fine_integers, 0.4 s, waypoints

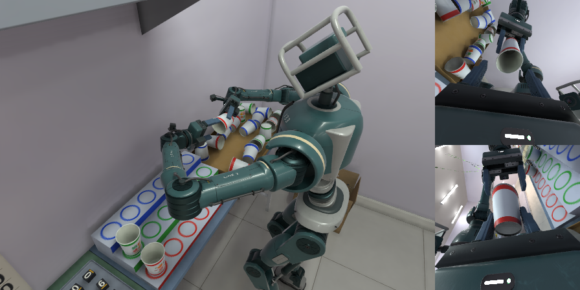R 391 -11 1117, -33 94 -10, 50 8 -86, 52. L 400 79 1126, -23 -96 -18, -38 -8 92, 82. Base. Camera -64 815 1703, 41 -69 -60, -86 -51 -1
39073,-1087,111717,-15251,-6963,-1399,5183,39993,7855,112613,16742,-5198,894,8205,0,0,0

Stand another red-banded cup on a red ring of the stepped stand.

39082,-1062,111743,-15258,-6969,-1405,5020,39097,4014,112334,16871,-4950,1108,8205,4,-1,0
